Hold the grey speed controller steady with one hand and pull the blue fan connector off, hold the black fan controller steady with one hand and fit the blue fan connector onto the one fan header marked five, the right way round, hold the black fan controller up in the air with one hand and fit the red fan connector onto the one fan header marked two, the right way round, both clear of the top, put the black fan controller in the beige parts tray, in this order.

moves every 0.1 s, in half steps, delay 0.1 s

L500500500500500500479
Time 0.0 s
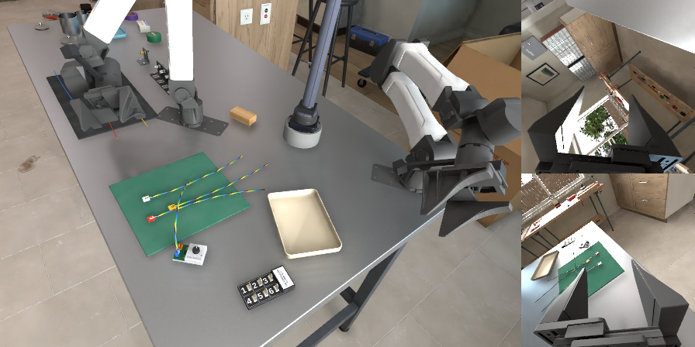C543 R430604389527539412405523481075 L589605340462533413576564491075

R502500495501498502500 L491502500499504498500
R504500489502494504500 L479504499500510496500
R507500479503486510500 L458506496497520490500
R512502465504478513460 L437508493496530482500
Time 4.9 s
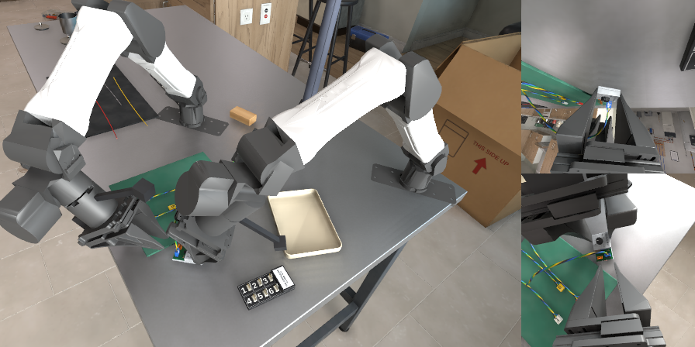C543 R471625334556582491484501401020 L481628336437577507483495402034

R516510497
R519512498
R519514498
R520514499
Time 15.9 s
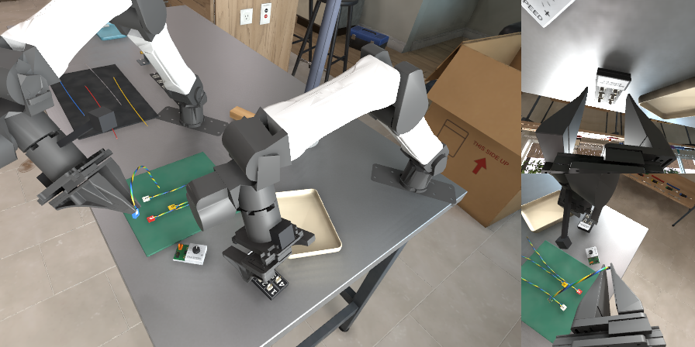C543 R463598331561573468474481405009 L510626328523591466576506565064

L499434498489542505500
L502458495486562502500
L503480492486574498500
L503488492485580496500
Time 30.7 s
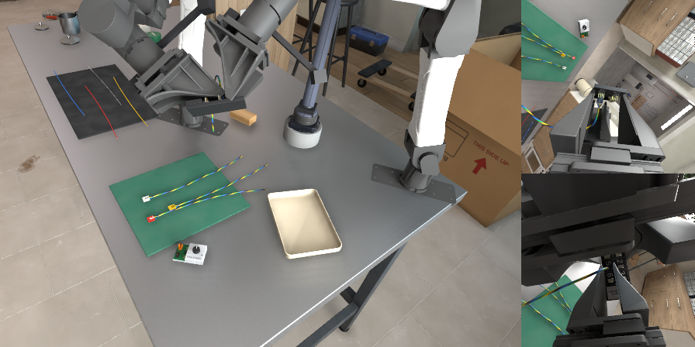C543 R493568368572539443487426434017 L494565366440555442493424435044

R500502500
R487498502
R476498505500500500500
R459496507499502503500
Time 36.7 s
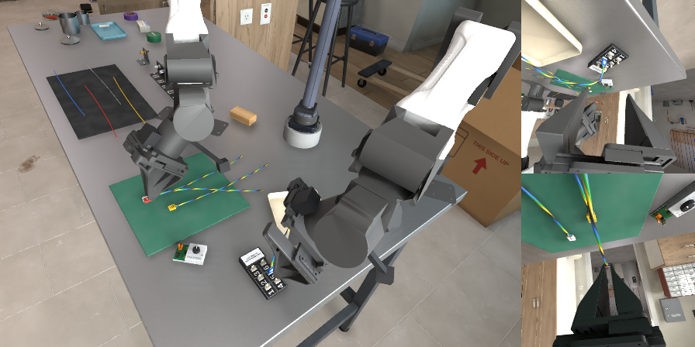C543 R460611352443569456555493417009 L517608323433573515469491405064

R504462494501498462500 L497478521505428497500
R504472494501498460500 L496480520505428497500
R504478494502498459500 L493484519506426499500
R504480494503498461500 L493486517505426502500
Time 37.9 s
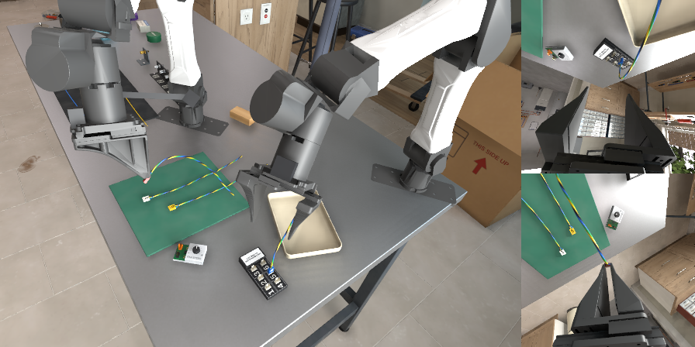C543 R462597348513591460537458417009 L511605334472575440593507464064

R504476494502496459500 L474520515499428512500
R504476494503496461500 L474520515499428512500
R501478493503498461500 L474520515498428510500
R501478493503498461500 L478522510499432507500
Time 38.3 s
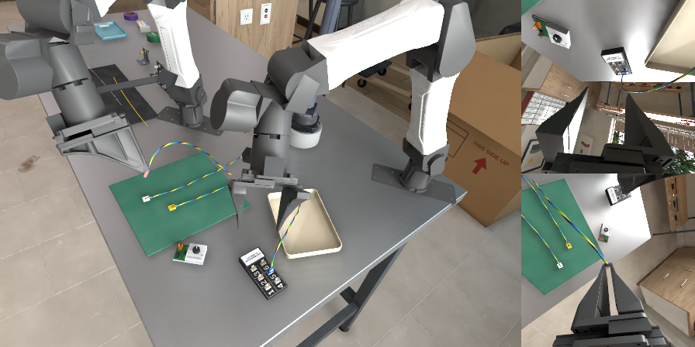C543 R463592347538584462527451417009 L506609337498574432598515514064

R501480493502498463500 L494530496499442503500
R502482495501498471500 L510540480498456496500
R500484496501500475500 L519544471499472489500
R500486496501500479500 L523542465501484488500
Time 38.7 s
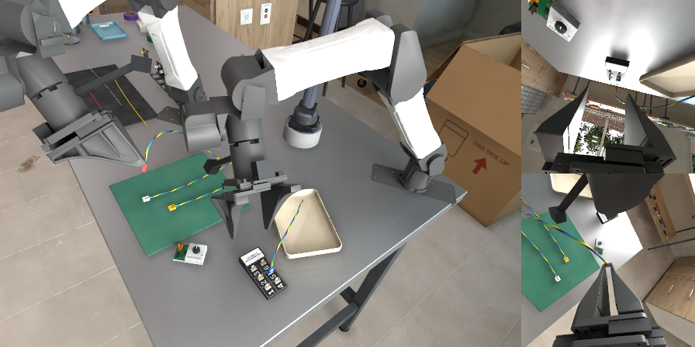C543 R463588346557574464516447417009 L505616336522573436586516548064

R500492496500500487500 L520532468500492491500
R499496498500500491500 L514520478499496494500
L508512489499498494500
R499498498
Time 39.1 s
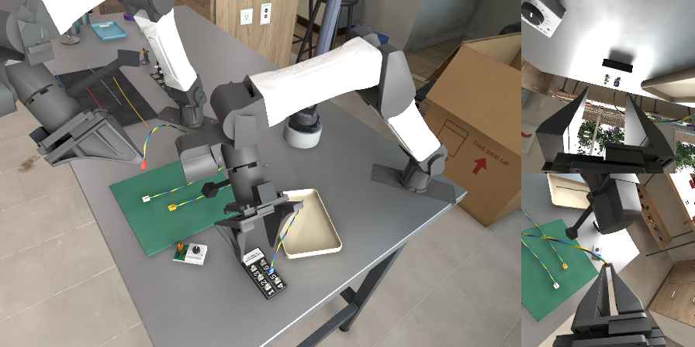C543 R463587346563569464511446416009 L509621331529572438584511552064

hold
hold
hold
hold
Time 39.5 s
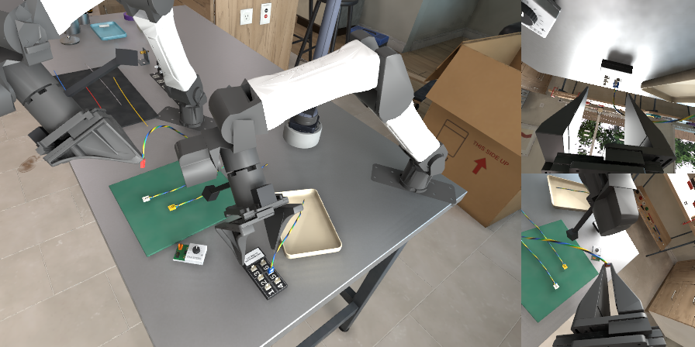C543 R463587346563569464511446417009 L509621331530572438584510553064

hold
hold
hold
L502510495501498497500
L505518493503496496500
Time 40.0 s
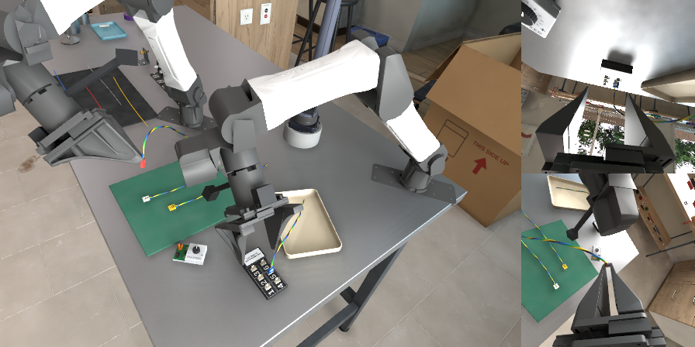C543 R463587346563569464511446417009 L509621331530572438584510553064

L509528491505494496500
L513534489505492493500
L509536491
L505532496503498496500
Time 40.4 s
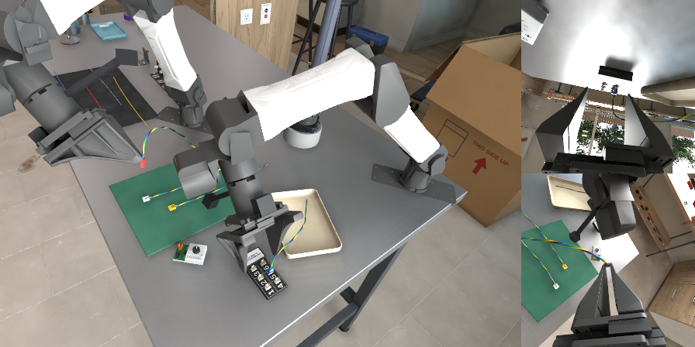C543 R463587346563569464511446417009 L511627329535573441583506556064

L502524499
L503520501
L503516501
hold
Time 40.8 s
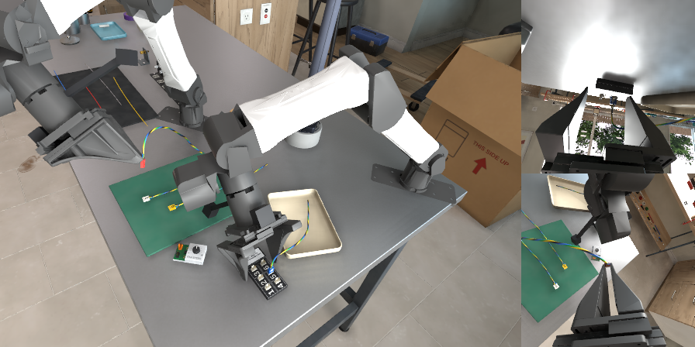C543 R463587346563569464511446417009 L511630329535573441583505556064

L504512500502498499460
L504512500502498499460
L503512501502498499460
L499510498500498500460
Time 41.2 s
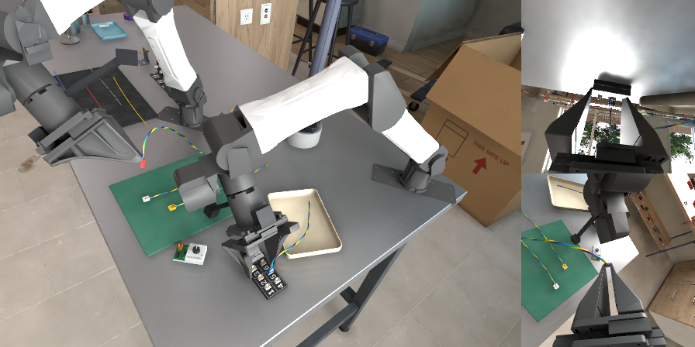C543 R463587346563569464511446417009 L511630329536573442582504556044

L498510496500498500490
L498510496500498500490
L496510497501500502490
hold
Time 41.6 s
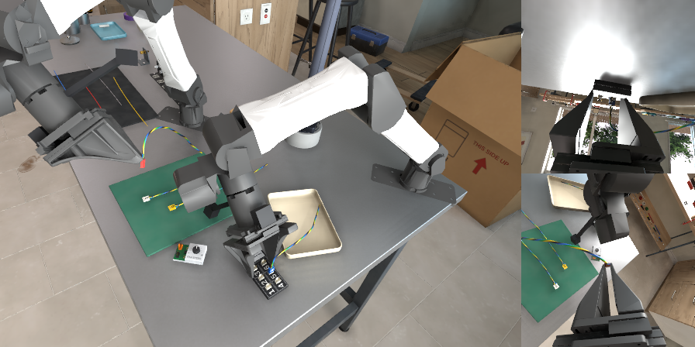C543 R463587346563569464511446417009 L511630329536573442583504556044

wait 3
L502496499
L502480499499502503500
L501456497498506505500
L498432496496512511500
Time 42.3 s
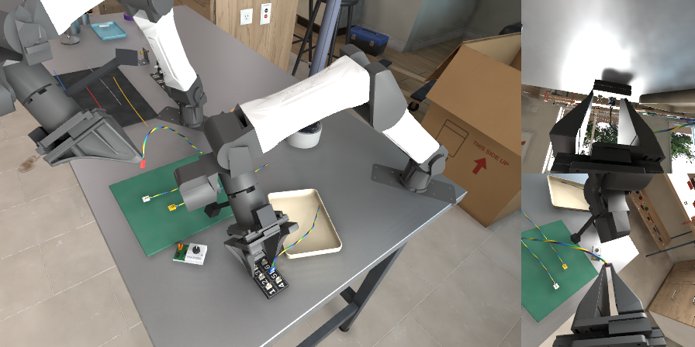C543 R463587346563569464511446417009 L512627329535573441583504555044

L492426511497528512500
R503500501502500499500 L491438522498544510500
R513500509508502498500 L491458533498558505500
R525502519516504497500 L491472537497566504500
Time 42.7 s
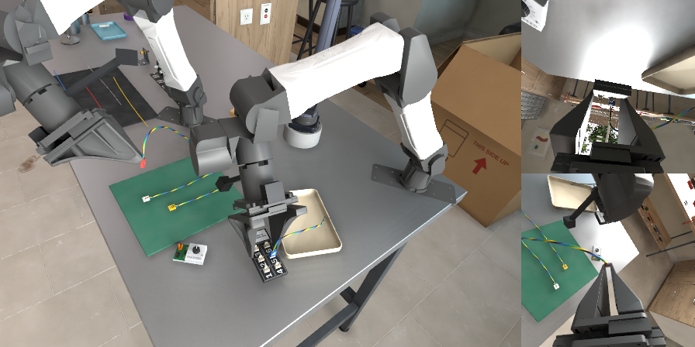C543 R463587346563569465511447416009 L510616332517574434593510536044

R548502535530510492500 L492478539497568504500
R565500547540514490500 L491478537497568504500
R574498553546518489500 L491478537499568503500
R574498553548518490500 L491476537497568504500
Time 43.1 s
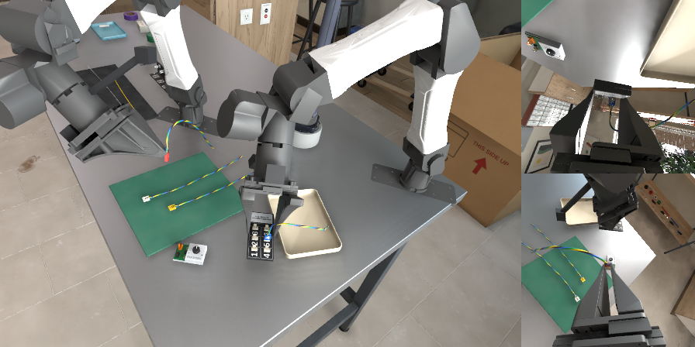C543 R475587354565572477500470405009 L509613340481573434598511484044

R565498547544516490500 L493474537498568505500
R555498540538514491500 L493474537498568505500
R546500536532512493500 L491476542497568504500
R541500529526508494500 L493476541497566504500
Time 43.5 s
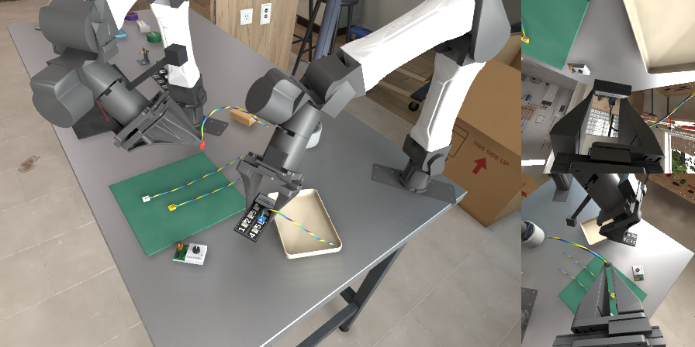C543 R487587362568572490489497401009 L507609348452572450580513442044

R535502521520506495500 L495476540500566504500
R530504517514502498500 L495474540498568505500
R528508511513500498500 L493474541498568505500
R526512508510498497500 L493472541498566505500
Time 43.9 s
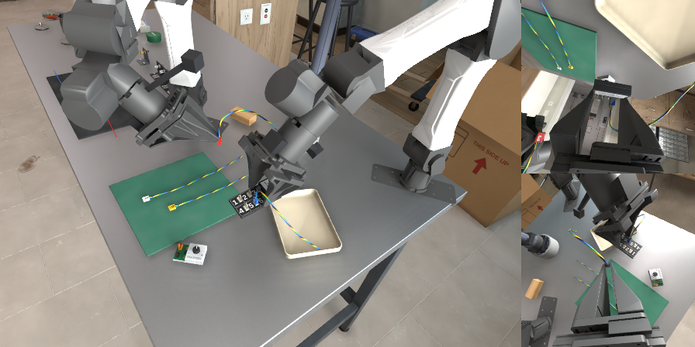C543 R493588365570572497487508401009 L507605356433571477545513412044

R525514506508498498500 L494476538497562504500
R524516504508496498500 L495476536497558504500
R526518503508496498500 L495476531497550504500
R525520501506496499500 L495480522499538503500
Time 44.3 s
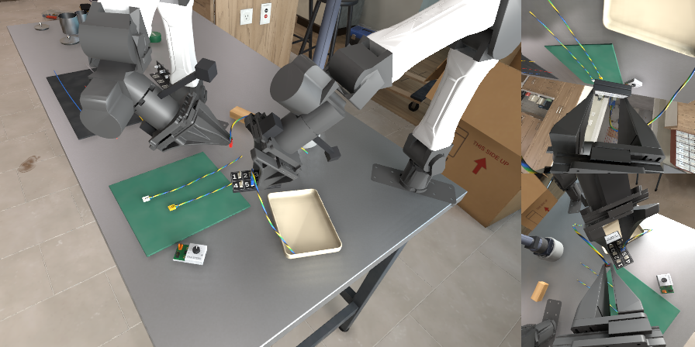C543 R497591366570571502489513401009 L506602363429570504507513401044

R523516502504496500500 L497488517499528503500
R516512501504496500500 L496492511501518502500
R510508502 L496494506501510502500
hold
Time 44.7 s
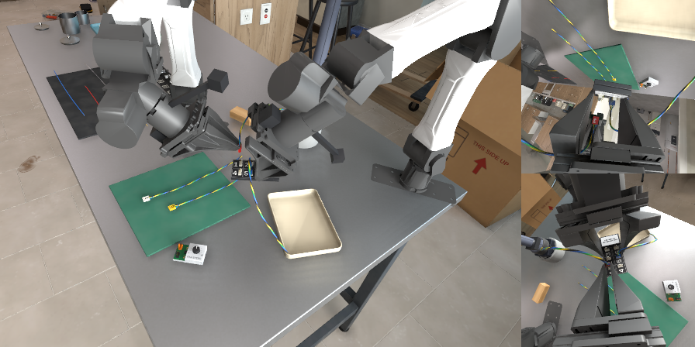C543 R501593366570571505492515402009 L506600366430570514493513401044

hold
hold
hold
hold
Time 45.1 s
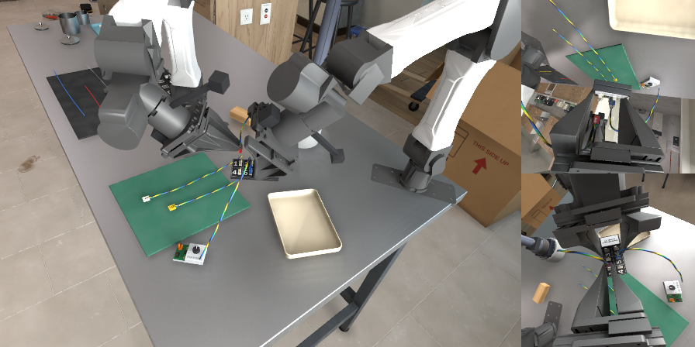C543 R501593366570571505492515402009 L506600366429569514493513401044

hold
hold
hold
hold
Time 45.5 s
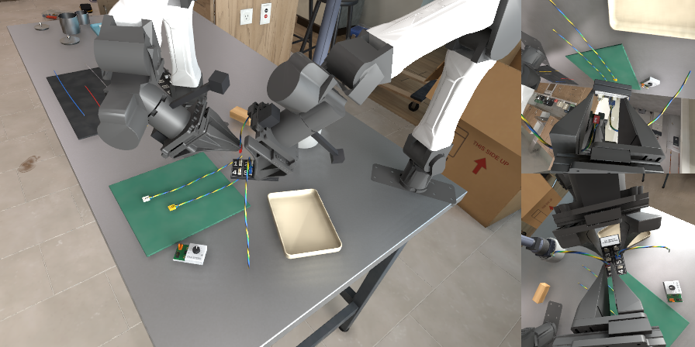C543 R501593366570571505492515402009 L506600366429569514493513401044

hold
hold
hold
hold
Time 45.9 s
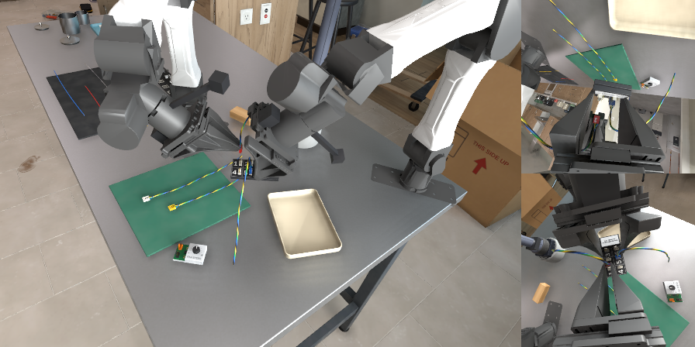C543 R501593366570571505492515402009 L506600366429569514493513401044

hold
hold
hold
hold
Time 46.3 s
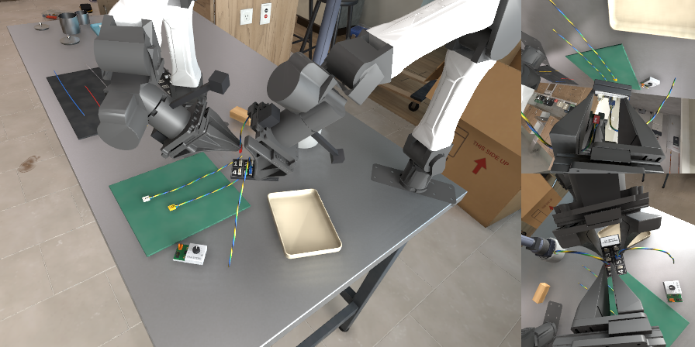C543 R501593366570571505492515402009 L506600366429569514493513401044

hold
hold
hold
hold
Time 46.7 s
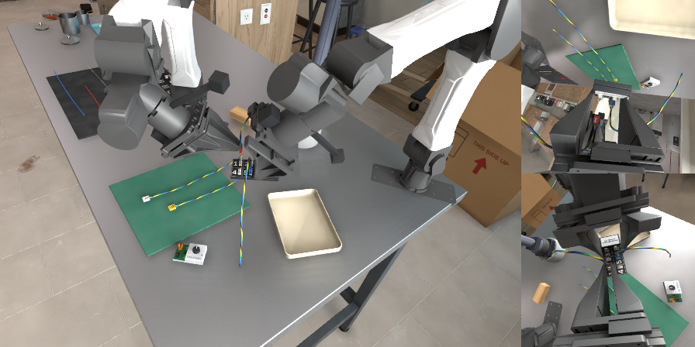C543 R501593366570571505492515402009 L506600366429569514493513401044

hold
hold
hold
hold
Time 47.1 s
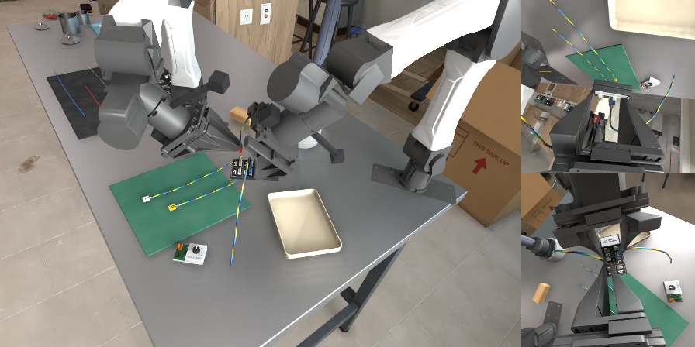C543 R501593366570571505492515402009 L506600366429569514493513401044

hold
hold
hold
hold
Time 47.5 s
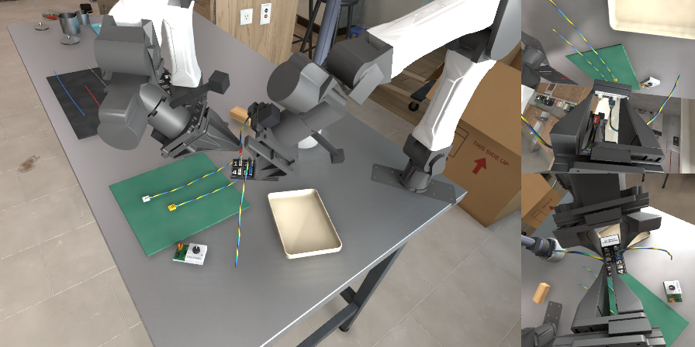C543 R501593366570571505492515402009 L506600366429569514493513401044

hold
hold
R509510500504498498500
R516516501505498496500
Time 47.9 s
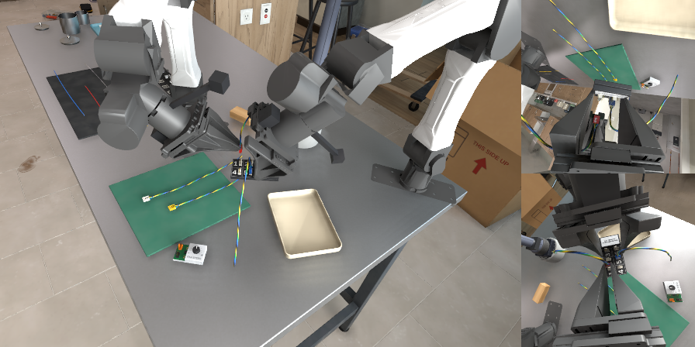C543 R501593366570571506492516402009 L506600366429569514493513401044

R521520503506498495500
R521522503506498495500
R519518502
R512514501
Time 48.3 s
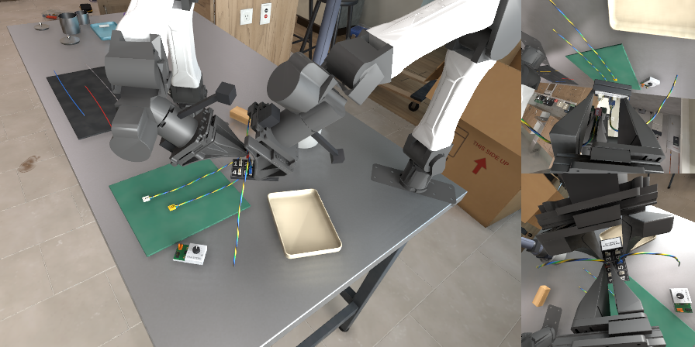C543 R505597367572569509494519402009 L506600366429569514493513401044

R507508501
hold
hold
hold
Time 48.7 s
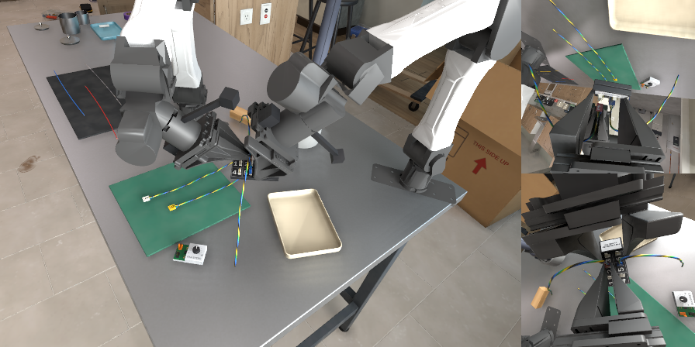C543 R506598367572569509494519402009 L506600366429569514493513401044

hold
hold
hold
hold
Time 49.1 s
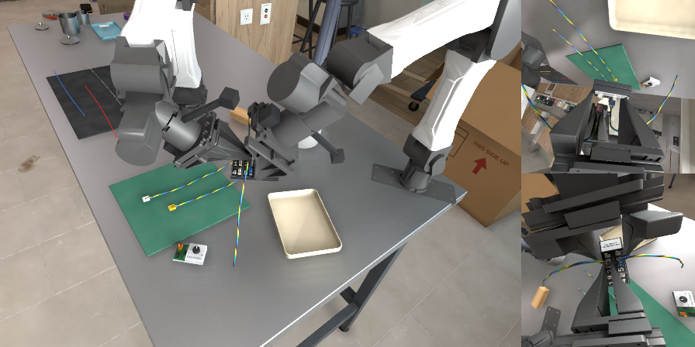C543 R506598367572569509494519402009 L506600366429569514493513401044

hold
hold
hold
hold
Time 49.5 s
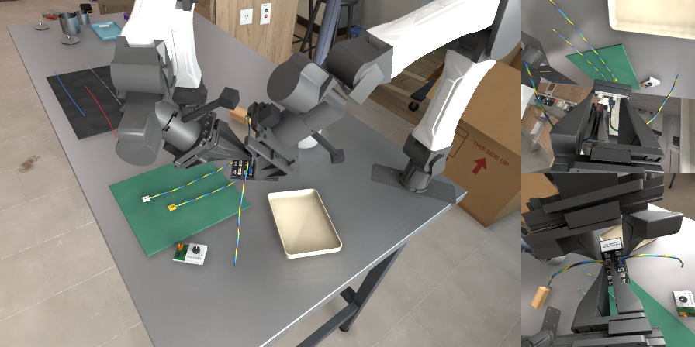C543 R506598367572569509494519402009 L506600366429569514493513401044

R504502503
R504504505500500500500
R504506505
R504506503
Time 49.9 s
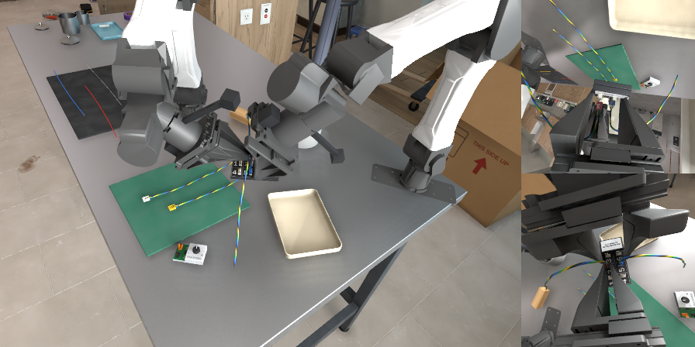C543 R506599367572569509494519402009 L506600366429569514493513401044

R501508502
R501508502500500500500 L496494497
R502510504501498502500 L491488495498500505500
R498514505502498504500 L484478494496500511500
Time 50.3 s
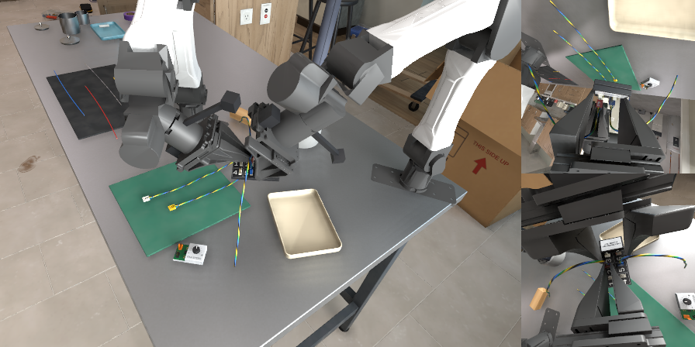C543 R506599367573568509494519402009 L506601366430570514493513401044

R496520506503498507500 L476468492494500516500
R495526507507498510500 L469456486494502520500
R495526507 L469454486
R495526507 L468454489494502520500
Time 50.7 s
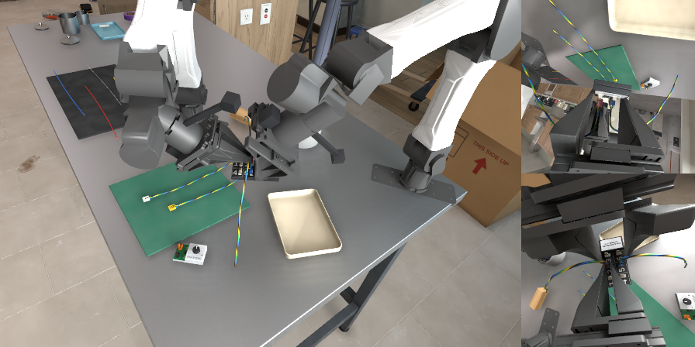C543 R506600367572569510494520402009 L506601366430570514493513401044

hold
hold
hold
hold
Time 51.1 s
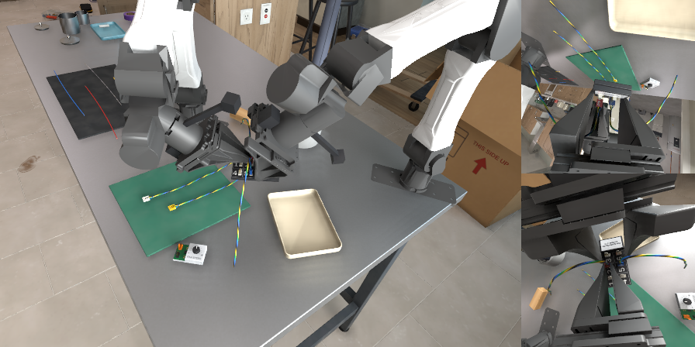C543 R506600367572569509494520402009 L506601366430570514493513401044

hold
hold
hold
hold
R489542514508496516500 L456430488491502531500
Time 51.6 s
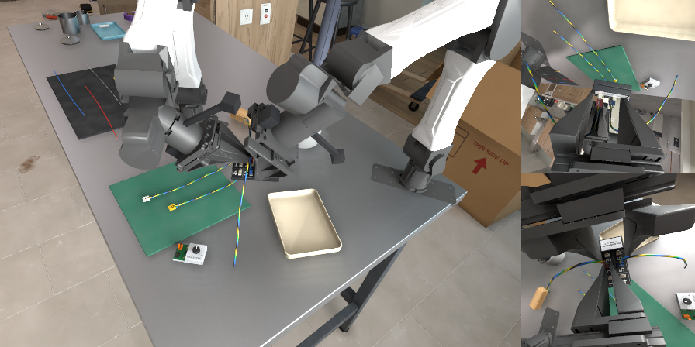C543 R506600367572569509494520402009 L506601366430570514493513401044

R485560519510496522500 L445408482487502542500
R475578527515494531500 L432376475483502553500
R467594538520492537500 L417342471478504566500
R459606544524490546500 L409312468475504577500
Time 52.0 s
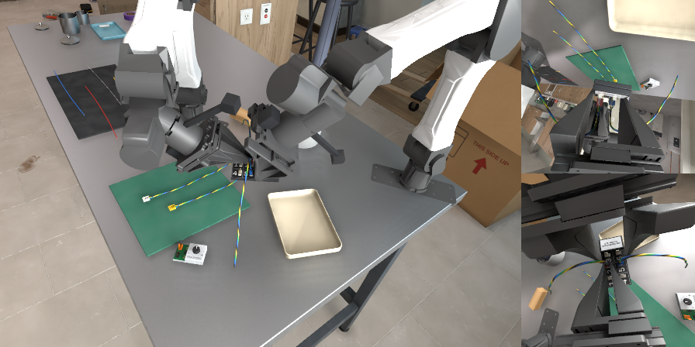C543 R506601367572569510494520402009 L506600365429569514493512401044

R453618549525488552500 L402288467472504585500
R450622553527486556500 L400276468470506590500
R450622553 L400268468470506590500
R450622553529486555500 L400266468471506592500
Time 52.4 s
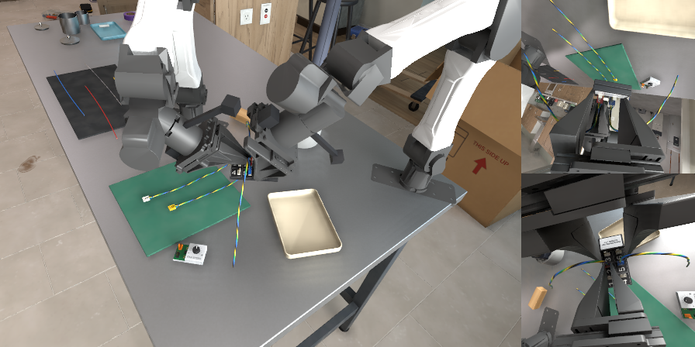C543 R506602368570570510494520402009 L505600365428569513493512401044

hold
R450622553
R452618552528488553500 L403274469470506590500
R461600543523490542500 L415312475476506576500
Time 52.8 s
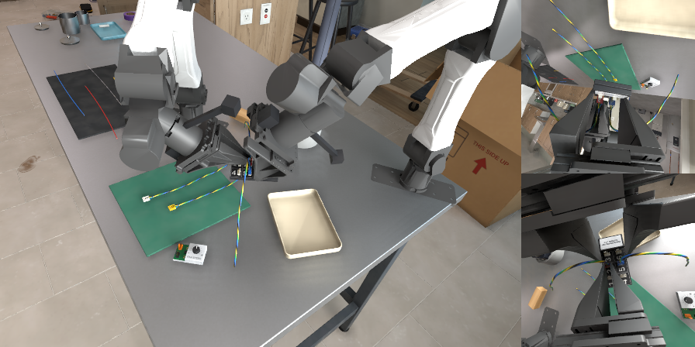C543 R506602368570570510494520402009 L505600365429569513493512401044

R473576531517492532500 L431358480481504558500
R484554521513496523500 L449400487489504541500
R492530511507498510500 L469442495493502523500
R501504502502500499500 L492482502499502507500
R509482496497500490500 L516516506503500492500
R513474494496502487500 L526528512504500485500
R513472494 L528530508505500482500
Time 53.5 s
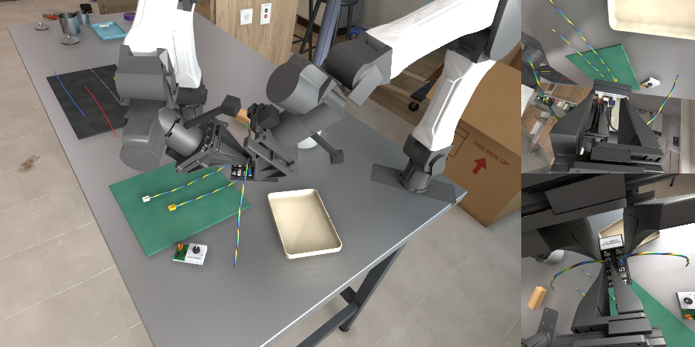C543 R506601367572569509494519402009 L506601366430570514493513401044

R510484497498500492500 L514512502503500492500
R500498500500500500500 L498494496498500501500
R500500500 L495492498497500504500
R500500500 L495492498
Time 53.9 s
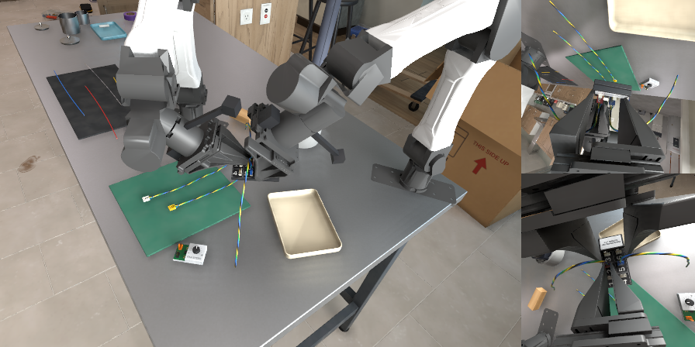C543 R506601367572569509494520402009 L506601366430570514493513401044

hold
hold
hold
hold
R501500502500500500510
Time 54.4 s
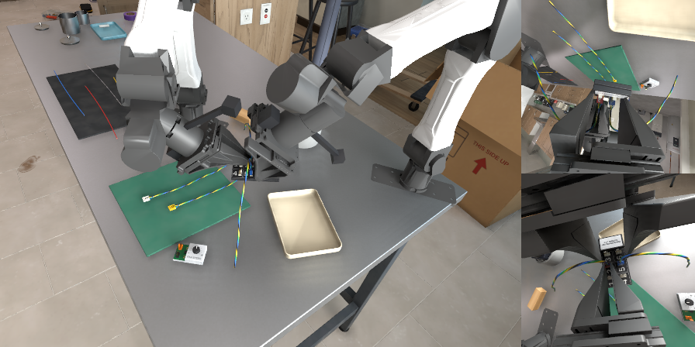C543 R506601367572569509494519402009 L506601366430570514493513401044

R501500502500500500508
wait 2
R498498501
R490496498
R483494497
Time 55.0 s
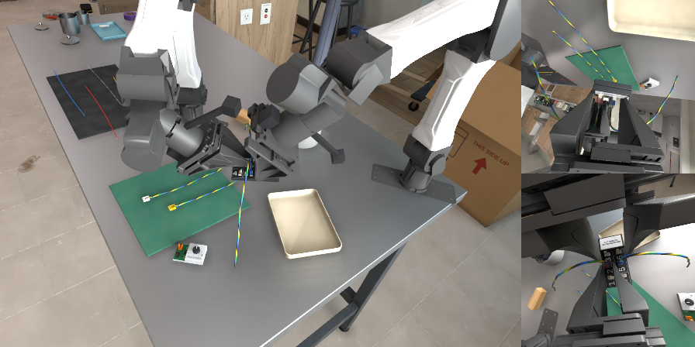C543 R506601367572569509494520402017 L506601366430570514493513401044

R473494495
R467494496 L496492497499496503500
R463494498500502500500 L501496497499490503500
R457490498498504501500 L507502497499478503500
